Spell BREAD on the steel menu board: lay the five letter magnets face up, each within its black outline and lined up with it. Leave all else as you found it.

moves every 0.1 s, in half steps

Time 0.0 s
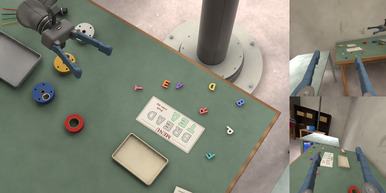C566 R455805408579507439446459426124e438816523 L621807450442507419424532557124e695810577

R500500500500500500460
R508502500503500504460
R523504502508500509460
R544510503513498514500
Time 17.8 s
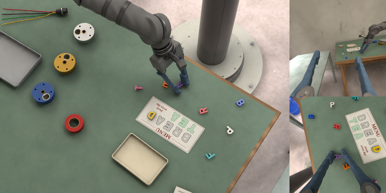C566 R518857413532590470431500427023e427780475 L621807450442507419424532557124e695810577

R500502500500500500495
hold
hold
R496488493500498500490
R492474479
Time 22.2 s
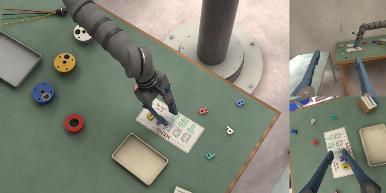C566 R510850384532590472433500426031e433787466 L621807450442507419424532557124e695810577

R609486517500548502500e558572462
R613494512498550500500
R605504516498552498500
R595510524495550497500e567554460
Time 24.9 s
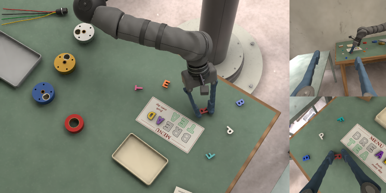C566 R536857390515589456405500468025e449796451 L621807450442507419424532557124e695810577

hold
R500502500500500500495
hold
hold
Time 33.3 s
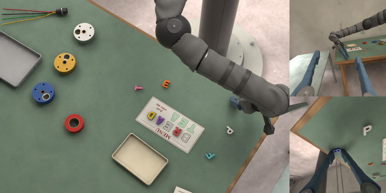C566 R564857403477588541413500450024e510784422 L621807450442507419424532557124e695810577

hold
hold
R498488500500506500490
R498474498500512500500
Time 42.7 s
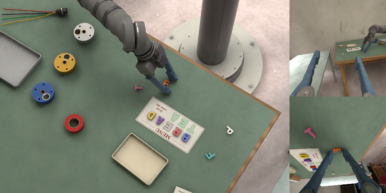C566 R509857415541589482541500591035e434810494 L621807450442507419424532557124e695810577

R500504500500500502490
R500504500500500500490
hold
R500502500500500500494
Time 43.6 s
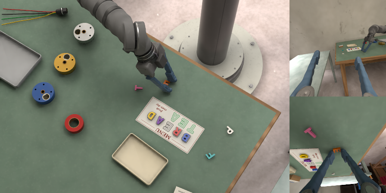C566 R509857415541590482541500591023e434810494 L621807450442507419424532557124e695810577

R500488498500494500490
R500476498500488500500
R499466494500474500500
R500468492500462500500
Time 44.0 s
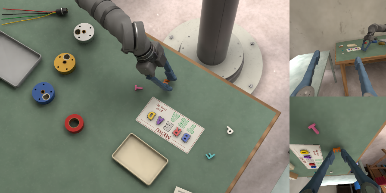C566 R509853414542590485533500594023e433807491 L621807450442507419424532557124e695810577

R499478486500454500500
R498486482500450500500
R498494480500450500500
R496498478500450500500
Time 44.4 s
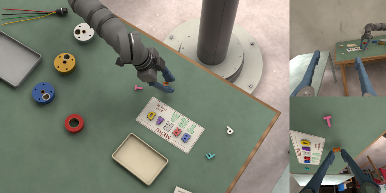C566 R509851412544590498505500600023e431800482 L621807450442507419424532557124e695810577

R496500478500450500500
R496500478500448498500
R498498478500448498500
R498498478500448500500
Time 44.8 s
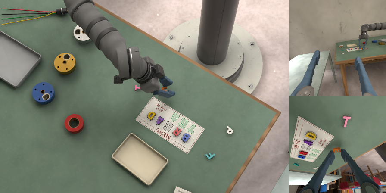C566 R508851408544589511476500597023e433795472 L621807450442507419424532557124e695810577

R498498478500450500500
R498500478500450502500
R496500480498448500500
R496500480498448500500
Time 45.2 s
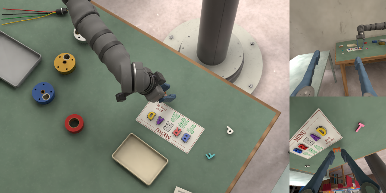C566 R508851405538589523449500586023e438794462 L621807450442507419424532557124e695810577

R498500478498448500500
R498500478500448502500
R497500476500448502500
R498498478500448502500
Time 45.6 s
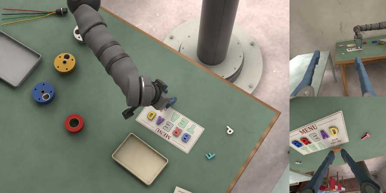C566 R507851401530589533426500567023e445792453 L621807450442507419424532557124e695810577

R498498478500448500500
R498498478500448500500
R496500478500450500500
R496500478498448500500
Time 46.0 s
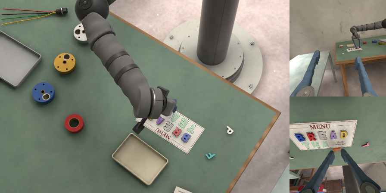C566 R507851398519589541410500543023e452790445 L621807450442507419424532557124e695810577

R496500478498448500500
R498500478500448500500
R498500478500448502500
R498500478500448502500
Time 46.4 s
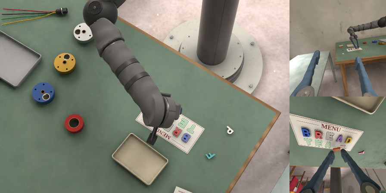C566 R506851394507589544401500515023e459786438 L621807450442507419424532557124e695810577

R495498476498448500500
R495500476500448500500
R495500476500450500500
R498500478500450500500
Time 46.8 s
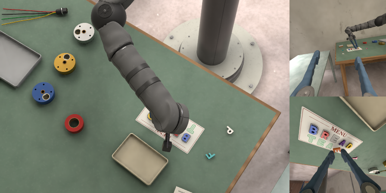C566 R505851390494589544401500485023e466782432 L621807450442507419424532557124e695810577

R498498478498448500500
R498500478498448500500
R498500478500448500500
R498500478500448502500
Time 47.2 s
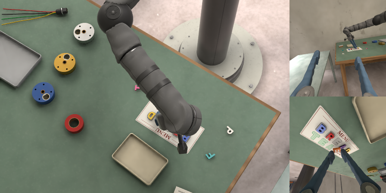C566 R505851387481590540410500457023e471778429 L621807450442507419424532557124e695810577

R495500476500448502500
R497500476500448500500
R498506478500448500500
R496512482500450500500
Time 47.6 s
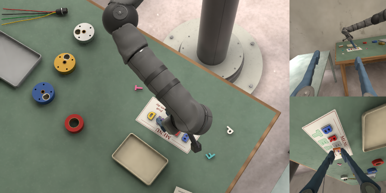C566 R504852383470589533426500433023e475776427 L621807450442507419424532557124e695810577

R497516486500454500500
R498514490500460500500
R501510494500472500500
R500506498500484500500
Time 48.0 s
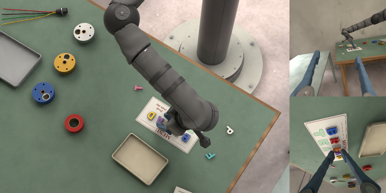C566 R504854381463589526442500418023e475775426 L621807450442507419424532557124e695810577

hold
R500500500
hold
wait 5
R500506500
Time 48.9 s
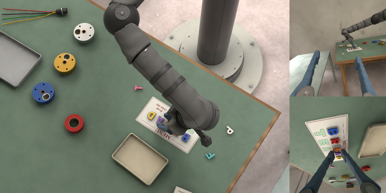C566 R504854381463589525444500417023e475775426 L621807450442507419424532557124e695810577

R498510500500500498500
R498514500
R498512500
R500510500
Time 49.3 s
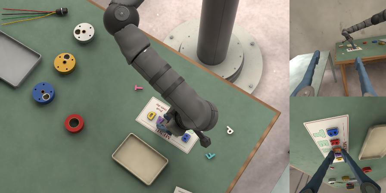C566 R504856382464590525444500417023e475776427 L621807450442507419424532557124e695810577

R500506500500500500510
R500502500500500500507
hold
R500500500
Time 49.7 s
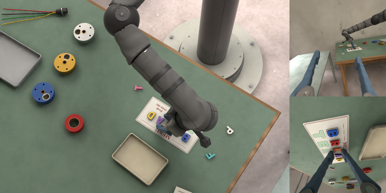C566 R504856382464590525444500417032e475777427 L621807450442507419424532557124e695810577

hold
hold
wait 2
R500488500
R500476500498500500500
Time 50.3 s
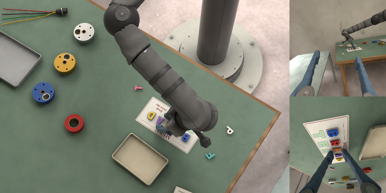C566 R504856382464590525444500417030e475776427 L621807450442507419424532557124e695810577

R500468502487498498500
R501466506476496495540
R500460512467494490540
R499452516461494489540
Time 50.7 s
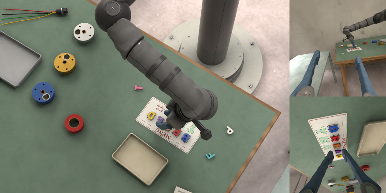C566 R504851382465593515445493417030e468774429 L621807450442507419424532557124e695809577

R500446518459494488540
R502442520456494486539
R502442518456494486500
R502442520458494484500
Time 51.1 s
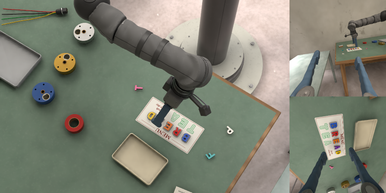C566 R504842385471595490447476419080e454771438 L621807450442507419424532557124e696809577

R502442518460494484500
R501442516460492482500
R501446514461492479500
R500450512463492477500
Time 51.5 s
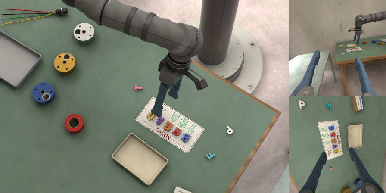C566 R504832388481592466447462424080e442768448 L621807450442507419424532557124e696809577

R500462512472492473500
R500472512480492471500
R502484510489494478500
R501492506
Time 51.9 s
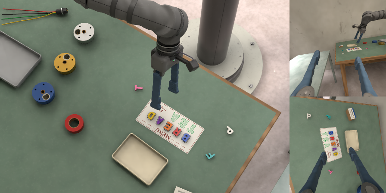C566 R504827390496588453445459427080e433766459 L621807450442507419424532557124e696809577

hold
hold
hold
hold
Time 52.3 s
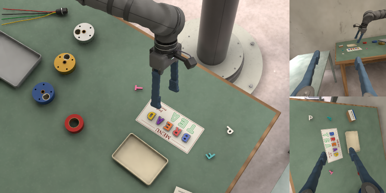C566 R505827390498588453444460427080e432765461 L621807450442507419424532557124e695810577

hold
hold
hold
hold
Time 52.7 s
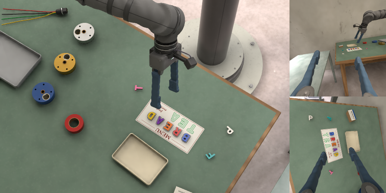C566 R505827390498588453444460427080e432765461 L621807450442507419424532557124e695810577

hold
hold
hold
hold
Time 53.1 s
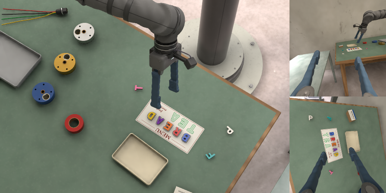C566 R505827390498588453444460427080e432765461 L621807450442507419424532557124e695810577

done
